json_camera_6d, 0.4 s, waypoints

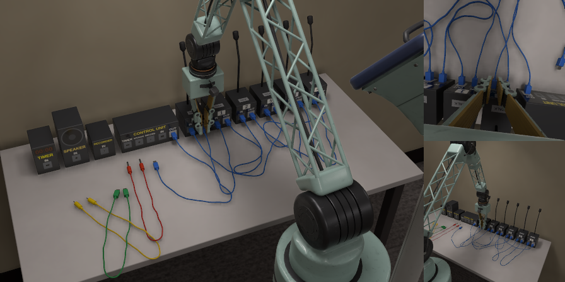R -31 -51 1996, -1 74 67, -93 25 -28, 14. Base. Camera 1317, 0 -76 -65
{"arm": {"position": [-0.031, -0.051, 1.996], "rotation": [0.375, 0.626, -0.684, -0.927, 0.248, -0.281], "gripper": 0.014}, "base": [0.000, 0.000, 0.000]}

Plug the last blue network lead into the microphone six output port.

{"arm": {"position": [-0.036, -0.060, 2.006], "rotation": [0.377, 0.624, -0.684, -0.926, 0.226, -0.303], "gripper": 0.000}, "base": [0.000, 0.000, 0.000]}
